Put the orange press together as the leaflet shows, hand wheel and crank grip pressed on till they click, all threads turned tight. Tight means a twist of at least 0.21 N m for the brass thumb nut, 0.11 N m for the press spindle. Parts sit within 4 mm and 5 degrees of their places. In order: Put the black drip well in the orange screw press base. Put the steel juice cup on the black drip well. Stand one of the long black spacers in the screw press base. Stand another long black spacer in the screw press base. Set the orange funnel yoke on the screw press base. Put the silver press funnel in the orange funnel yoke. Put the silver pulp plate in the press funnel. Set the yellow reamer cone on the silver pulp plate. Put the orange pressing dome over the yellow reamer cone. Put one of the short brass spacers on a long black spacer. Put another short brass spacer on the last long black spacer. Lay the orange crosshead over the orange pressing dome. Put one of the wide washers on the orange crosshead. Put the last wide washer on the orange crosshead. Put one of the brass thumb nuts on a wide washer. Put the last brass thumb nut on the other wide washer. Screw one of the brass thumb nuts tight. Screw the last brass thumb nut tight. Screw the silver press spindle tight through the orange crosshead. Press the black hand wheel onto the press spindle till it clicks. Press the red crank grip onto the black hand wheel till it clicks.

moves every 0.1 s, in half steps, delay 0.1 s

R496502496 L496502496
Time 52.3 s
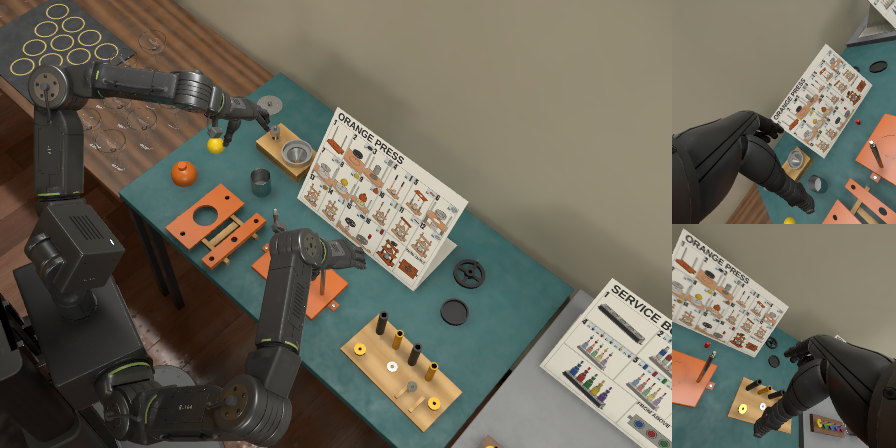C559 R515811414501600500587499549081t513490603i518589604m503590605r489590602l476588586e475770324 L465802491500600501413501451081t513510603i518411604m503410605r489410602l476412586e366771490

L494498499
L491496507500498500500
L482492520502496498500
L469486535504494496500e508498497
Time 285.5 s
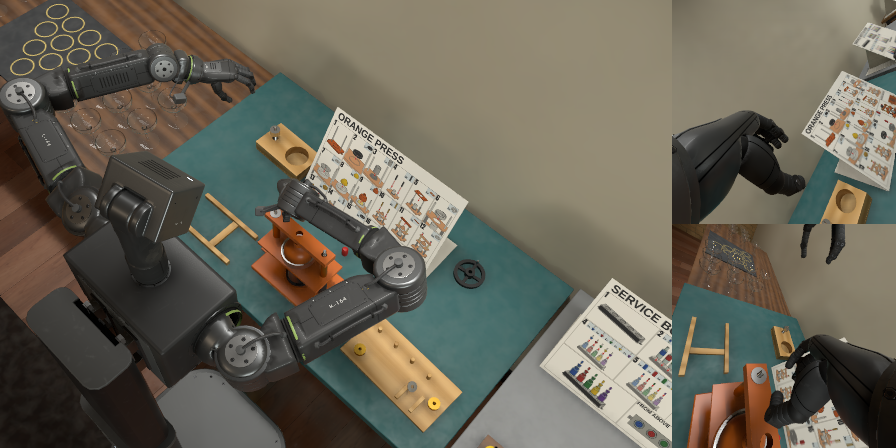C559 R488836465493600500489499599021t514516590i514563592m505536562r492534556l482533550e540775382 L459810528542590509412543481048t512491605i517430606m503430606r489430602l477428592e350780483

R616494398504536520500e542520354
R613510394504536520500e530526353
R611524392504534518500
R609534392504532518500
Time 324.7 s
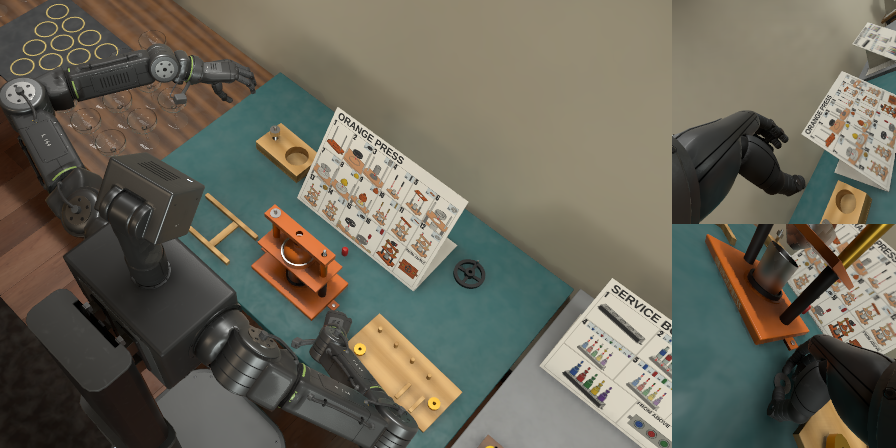C559 R517904417502600505522495597011t514521591i515553593m506536562r492534556l482533550e536822330 L459810527542590509412543481048t512491605i517430606m503430606r489430602l477428592e350779483

Ri501494497m500500497r500500497
Rt500504499i501492497m500500497l500500498
hold
Rt500505498i502491496m500500497r500500498l500500498
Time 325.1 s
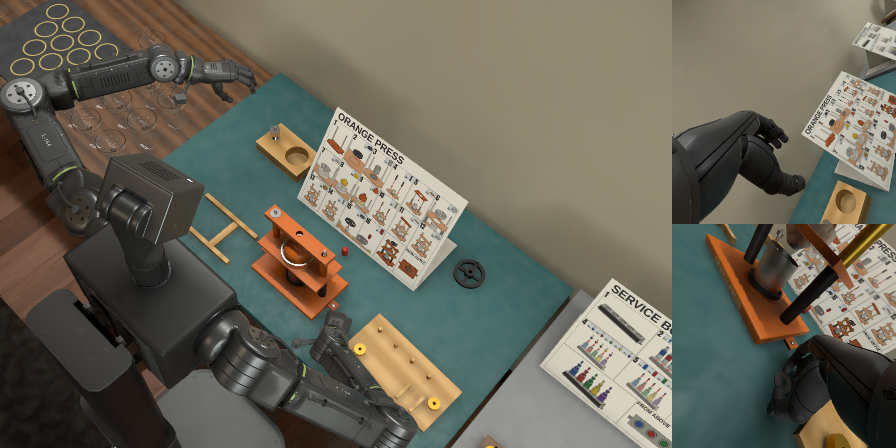C559 R517904417501600505522495597011t514522591i514554592m506536558r492534553l482533547e536822330 L459810527542590509412543481048t512491605i517430606m503430606r489430602l477428592e350779483

hold
hold
R498496496t500507497i501489495m500500498r499500498l500501498
R498490496t500508496i501488494m500500498
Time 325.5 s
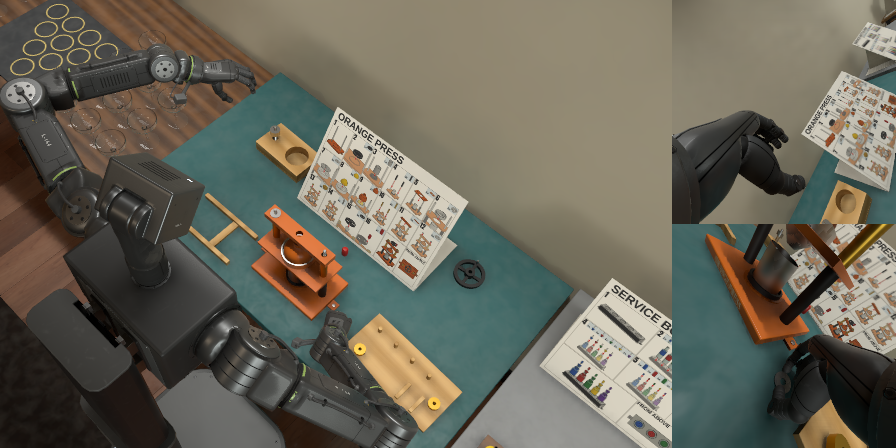C559 R517904417501600505522495597011t514522591i515554592m506536556r492534551l482533546e536822330 L459810527542590509412543481048t512491605i517430606m503430606r489430602l477428592e350779483

R498484496i502488494r500500498
R498480496m500501498r500501498l500501498
R498478496
R498476496
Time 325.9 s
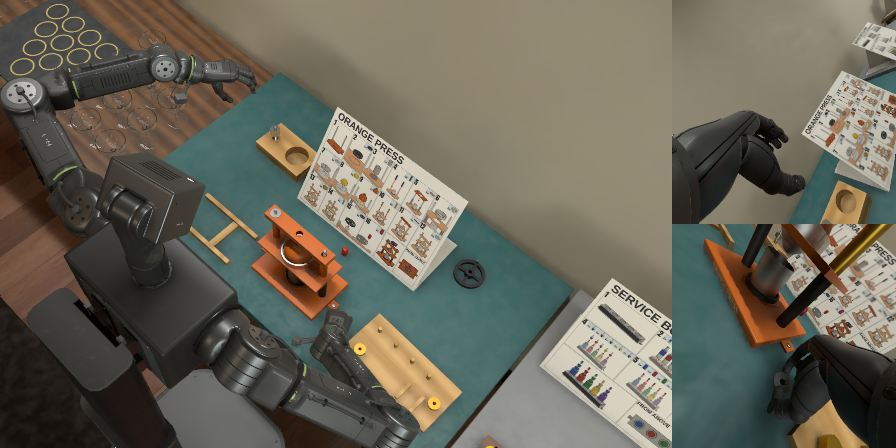C559 R517902417502600505522494597011t514522591i515554592m506537553r492535548l482535543e537821329 L459810528542590509412543481048t512491605i517430606m503430606r489430602l477428592e350780483

R498476496
R498478496r500501499
R498484496
hold
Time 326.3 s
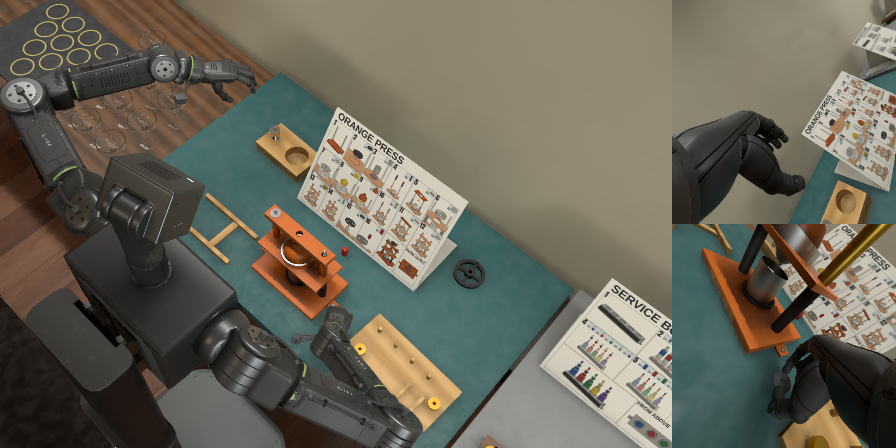C559 R517898417502600505522494597011t514522591i515554592m506537553r492535547l482535543e537819329 L459810528542590509412543481048t512491605i517430606m503430606r489430602l477428592e350780483

hold
hold
hold
R502482498500498500500
R506460501500496500500
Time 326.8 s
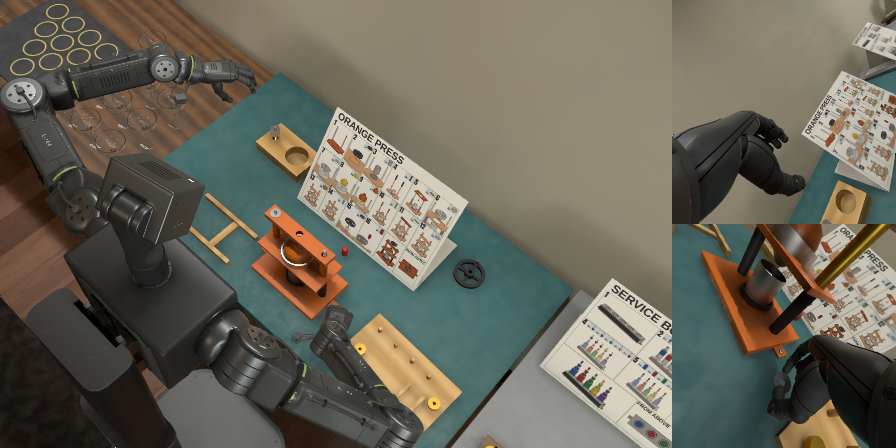C559 R517897417502600505522494597011t514522591i515554592m506537553r492536547l482535543e538818328 L459810528542590509412543481048t512491605i517430606m503430606r489430602l477428592e350780483

R512432505500492502500
R517414509500490502500
R519402510500490502500
R519398510500490502500e528434518
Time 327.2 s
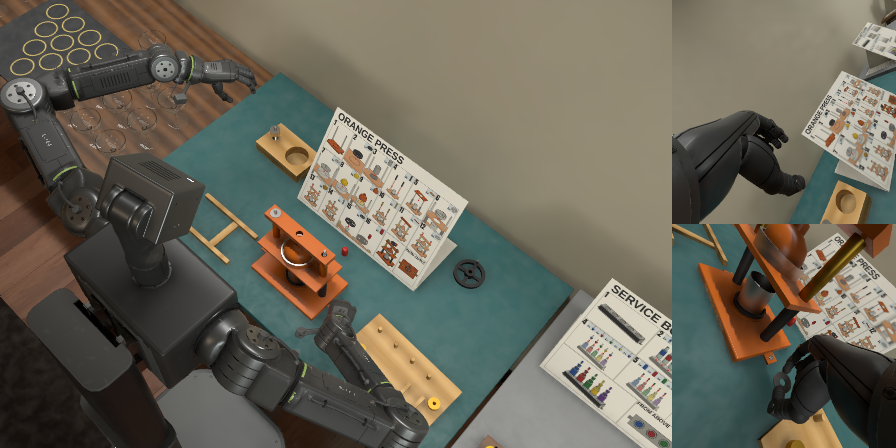C559 R519888418501600506519494598011t514522591i515554592m506537553r492536547l482535543e540813327 L459810528542590509412543481048t512491605i517430606m503430606r489430602l477428592e350780483

R519396510500490502500
R517396511500490502500
R519396510498490500500
R517396511498490500500
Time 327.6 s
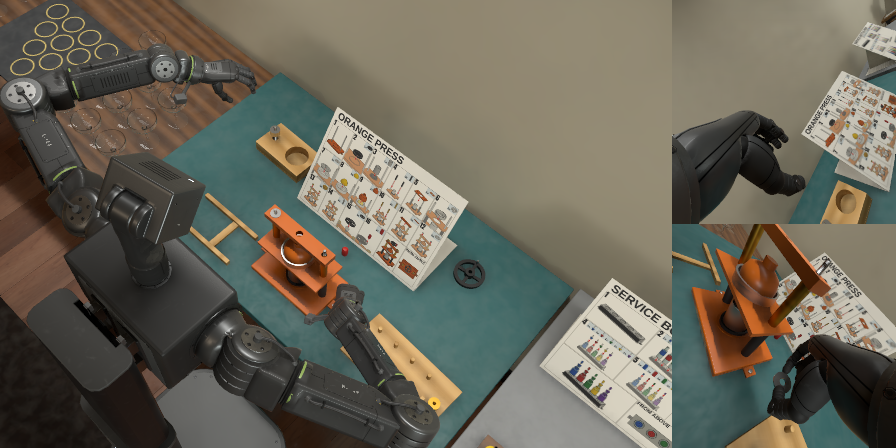C559 R523872420500600506514494599011t514522591i515554592m506537553r492536547l482535543e543803325 L459810528542590509412543481048t512491605i517430606m503430606r489430602l477428592e350780483

R517396517498488502500
R516400525500486502500
R512410543500482502500
R503420560500478504500
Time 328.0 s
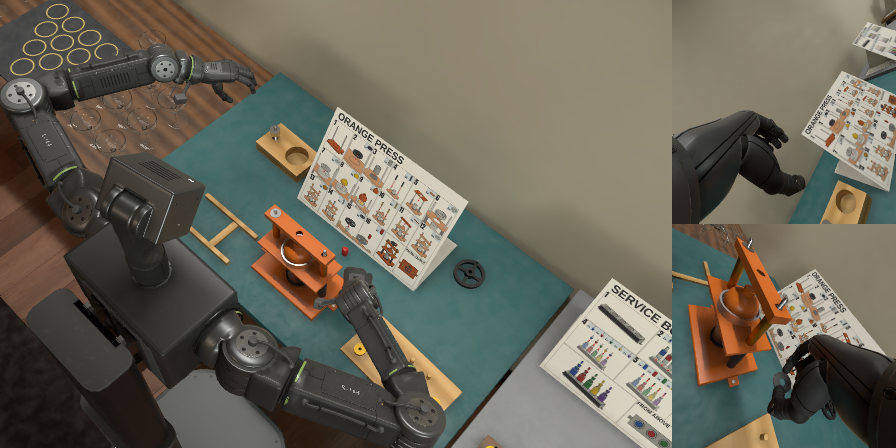C559 R526856423499600505509495600011t514522591i515554592m506537553r492536547l482535543e544795324 L459810527542590509412543481048t512491605i517430606m503430606r489430602l477428592e350780483

R486426567498472504500
R469426565498468504500
R450424552498466504500
R437430542498464504500e514470591
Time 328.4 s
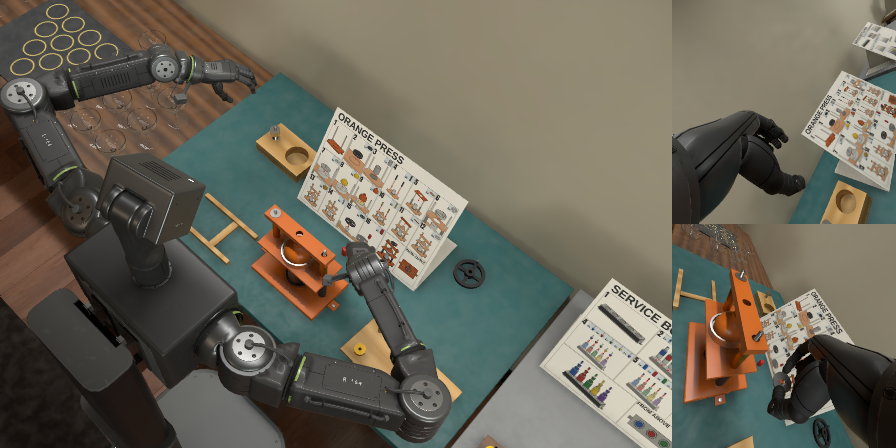C559 R525844433497600504496496600011t514522591i515554592m506537553r492536547l482535543e547790333 L459810528542590509412543481048t512491605i517430606m503430606r489430602l477428592e350780483

R425456535498464504500
R420490531498466504500
R434526524498474504500
R455546514
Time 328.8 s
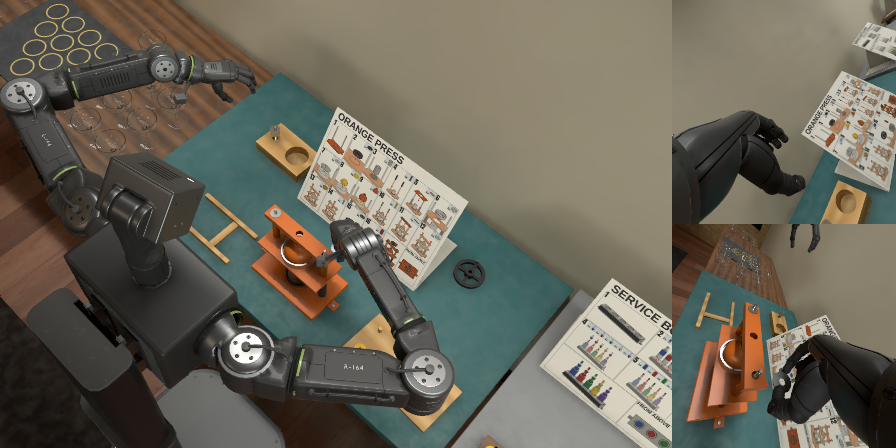C559 R516835439494600502477496597011t514522591i515554592m506537553r492536547l482535543e548786343 L459810527542590509412543481048t512491605i517430606m503430606r489430602l477428592e350779483

R474542504500492502500
hold
L497498490
hold
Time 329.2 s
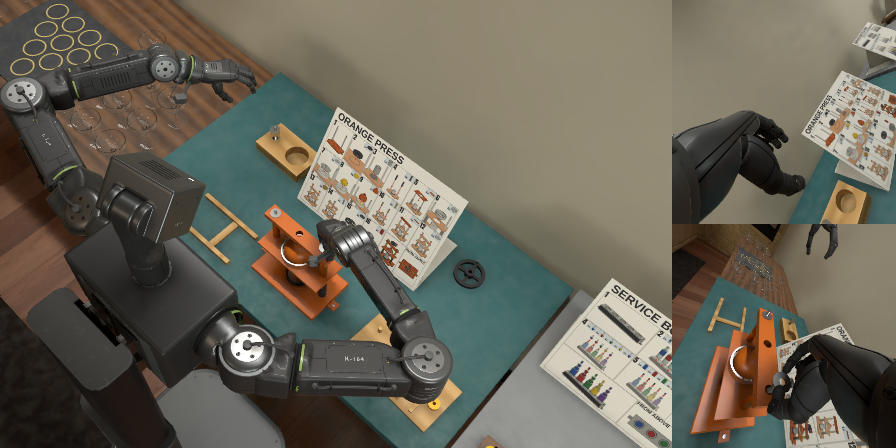C559 R510841442493600501471496595011t514522591i515554592m506537553r492536547l482535543e549789347 L459810528542590509412543481048t512491605i517430606m503430606r489430602l477428592e350779483

R498504496
hold
hold
hold
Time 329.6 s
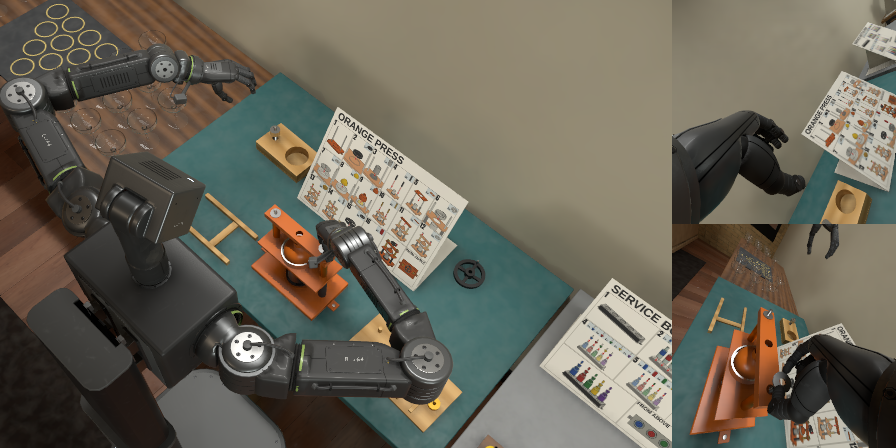C559 R510841442493600502470496595011t514522591i515554592m506537553r492536547l482535543e549789347 L459810527542590509412543481048t512491605i517430606m503430606r489430602l477428592e350780483

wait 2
R498506496498500502500
R500508496497500506500t499509495i502489495
R500512496495500508500
R500510496
